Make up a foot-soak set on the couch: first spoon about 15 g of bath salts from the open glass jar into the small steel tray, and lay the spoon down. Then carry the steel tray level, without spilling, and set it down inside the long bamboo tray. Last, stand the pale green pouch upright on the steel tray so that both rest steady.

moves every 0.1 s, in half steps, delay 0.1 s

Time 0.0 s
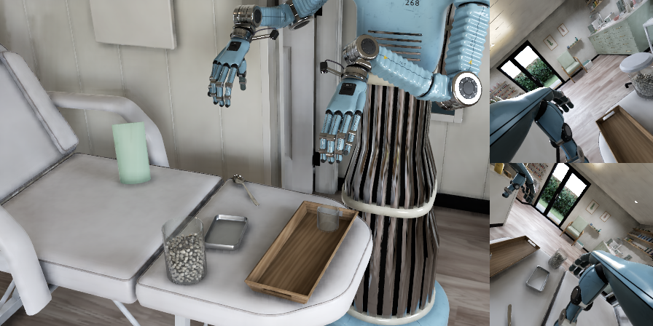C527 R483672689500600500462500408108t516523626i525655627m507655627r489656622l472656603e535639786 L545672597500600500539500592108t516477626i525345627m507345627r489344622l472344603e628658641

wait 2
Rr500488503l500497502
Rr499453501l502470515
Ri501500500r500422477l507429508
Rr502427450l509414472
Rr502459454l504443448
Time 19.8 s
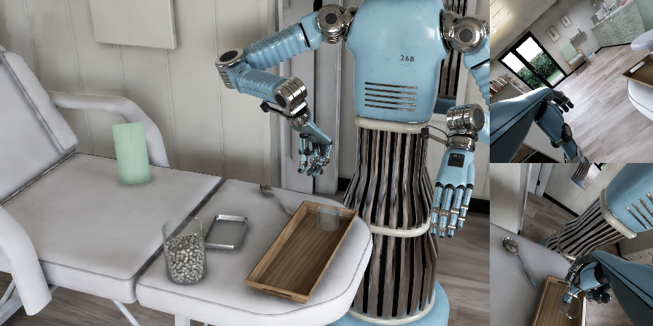C527 R531716652473588461570545556030t516566627i526612627m507612627r491563572l480561563e484658705 L605708572500600500539500592108t516477626i525345627m507345627r489344622l472344603e676695646

R436542595529516482500
R436550590528516484500
R437556589525514483500
R441562587524512481500
R447560578520512484500
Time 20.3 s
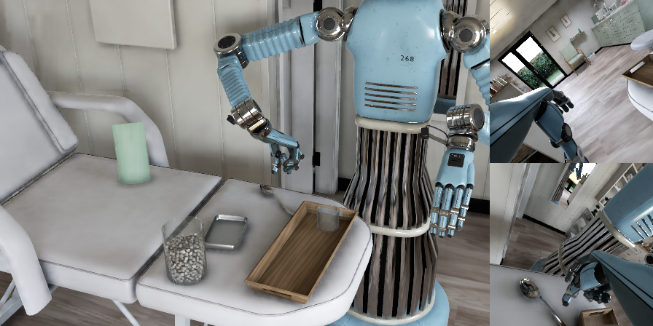C527 R514730678487598487583518553030t516566627i526612627m507612627r491563572l480561563e482653727 L605708572500600500539500592108t516477626i525345627m506345627r489344622l472344603e676695646

R468538549513508491500
hold
R500500500
hold
R500504500
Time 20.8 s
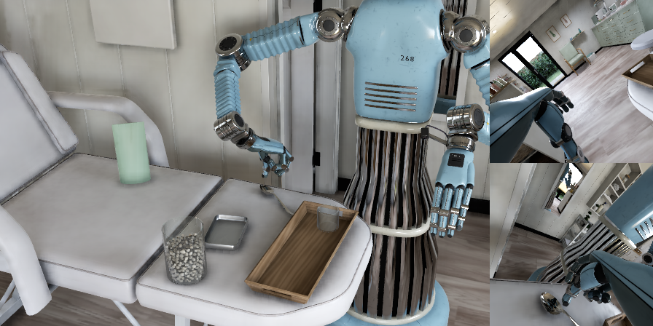C527 R509736687493600495586508550030t516566627i526612627m507612627r491563572l480561563e483655731 L605708572500600500539500592108t516477626i525345627m506345627r489344622l472344603e676695646

R496520501501500502500
R490538500501502502500
R490544500
R494542502
R498532501
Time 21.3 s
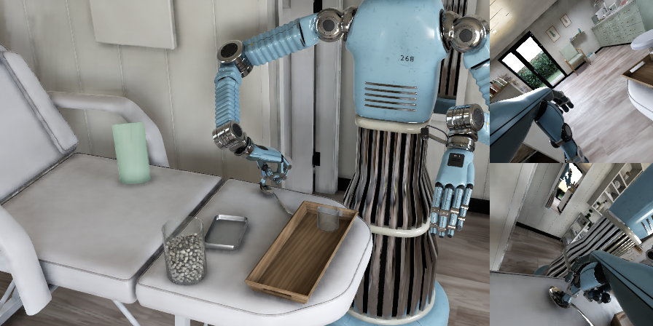C527 R507744687492600496587509549030t516566627i526612627m507612627r491563572l480561563e484659729 L605708572500600500539500592108t516477626i525345627m506345627r489344622l472344603e676695646

R498524501499500503500
R500518500
R501512502
R500506500
hold
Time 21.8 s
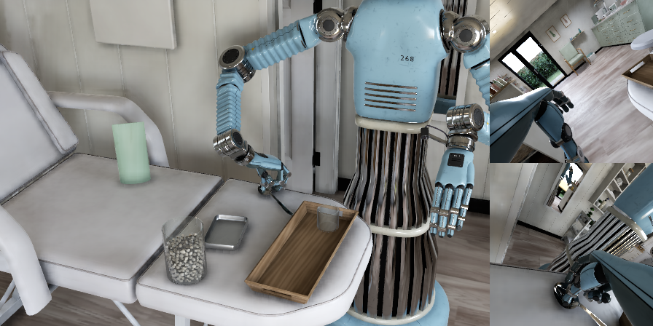C527 R507750688491600496587509549030t516566627i526612627m507612627r491563572l480561563e485663728 L605708572500600500539500592108t516477626i525345627m507345627r489344622l472344603e676695646

hold
Rt500504502i500495500m500495500
R500500500497500499500
R499500498497500502500t500506499i500495500m500495500
R500500500496500505500t500504499i500495500m500495500
R498500501496500505500t500501500i500495500m500495500
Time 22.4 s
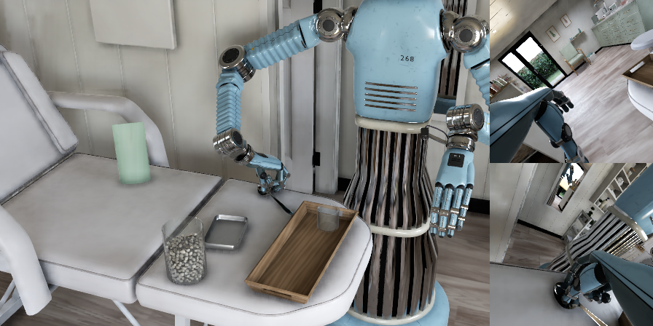C527 R506750687491599495587511549021t516570628i526608627m507607627r491563572l480561563e485663729 L605708572500600500539500592108t516477626i525345627m506345627r489344622l472344603e676695646

R497500499497500507500t500498501i500495500m500495500
R497500499496500508500i500495500m500495500
R497500499496500508500i500495500m500495500
R499500498495500506500i500495500m500495500
R499500498495500506500i500495500m500495500
